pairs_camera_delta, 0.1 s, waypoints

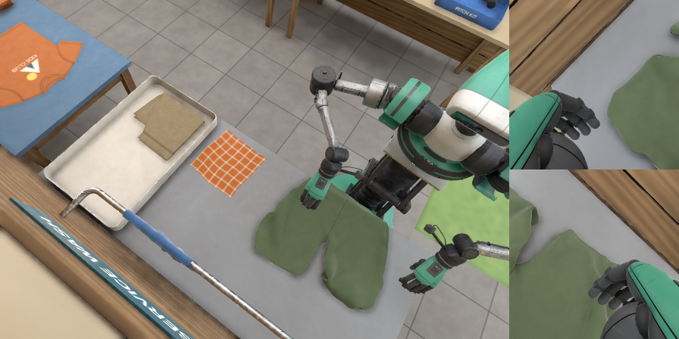R 238 116 1141, -5 41 91, -49 78 -38, 52, tips 14 13 125, 21 80 125, 4 80 125, -13 81 122, -27 83 109. L 550 376 1040, -10 44 89, 72 -59 37, 51, tips 15 -14 125, 21 -80 125, 4 -80 126, -13 -81 122, -28 -83 109. Base. Camera 1234, 6 -41 -91

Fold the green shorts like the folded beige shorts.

R: position x=-9 y=+6 z=+2 rotation rx=-0.2 ry=+1.5 rz=+3.3 grip=+1 thumb thumb_x=+0 thumb_y=+0 thumb_z=+0 index index_x=+0 index_y=-1 index_z=+0 middle middle_x=+0 middle_y=+0 middle_z=+0 ring ring_x=+0 ring_y=+0 ring_z=+0 little little_x=+0 little_y=-1 little_z=+0 | L: position x=+1 y=+0 z=-1 rotation rx=-0.2 ry=-0.6 rz=-0.6 grip=+1 thumb thumb_x=+0 thumb_y=+0 thumb_z=+0 index index_x=+0 index_y=+0 index_z=+0 middle middle_x=+0 middle_y=+1 middle_z=+0 ring ring_x=+0 ring_y=+0 ring_z=+0 little little_x=+0 little_y=+0 little_z=+0 | base forward=+0 left=+0 turn_left=+0.0
